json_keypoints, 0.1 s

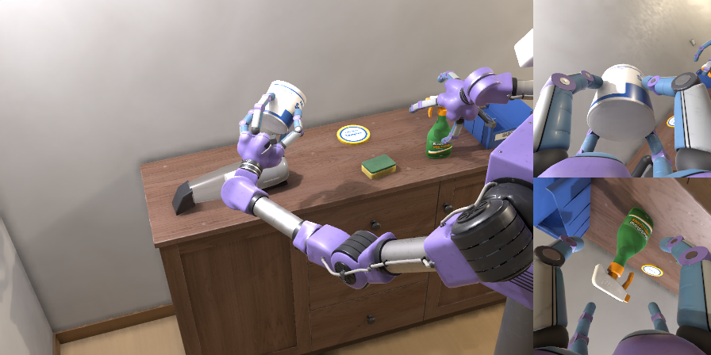R 552 -515 998, 61 -41 -68, 65 75 13, 174, tips 0 -98 180, 97 0 180, 0 96 180, -97 0 180. L 796 -32 1138, 29 -89 35, -96 -26 13, 98, tips 0 60 179, 59 1 178, 0 -58 178, -58 1 178. Camera -232 1004 2031, 58 -55 -61, -73 -68 -8
{"right": {"points": [479.0, -466.0, 1080.4, 488.8, -587.6, 985.8, 614.9, -442.1, 1011.2], "thumb": [0.0, -98.0, 179.6], "index": [96.8, 0.1, 180.1], "middle": [-0.2, 95.9, 179.9], "ring": [-96.8, 0.0, 180.1]}, "left": {"points": [761.6, 74.3, 1095.4, 739.7, -47.8, 1145.5, 852.9, -16.9, 1130.4], "thumb": [0.0, 60.3, 178.7], "index": [59.3, 1.0, 178.3], "middle": [0.1, -57.6, 178.0], "ring": [-57.7, 1.1, 177.9]}}

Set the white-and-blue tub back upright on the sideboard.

{"right": {"points": [479.9, -450.7, 1105.6, 492.3, -561.7, 1004.1, 610.7, -425.3, 1034.7], "thumb": [0.0, -92.5, 178.7], "index": [88.8, 0.1, 178.7], "middle": [-0.2, 87.3, 178.6], "ring": [-88.8, 0.0, 178.7]}, "left": {"points": [761.5, 74.5, 1095.5, 747.2, -45.6, 1144.6, 845.5, -18.7, 1131.5], "thumb": [0.0, 52.8, 177.4], "index": [49.7, 2.9, 176.4], "middle": [1.1, -51.9, 177.2], "ring": [-51.9, 2.1, 176.9]}}
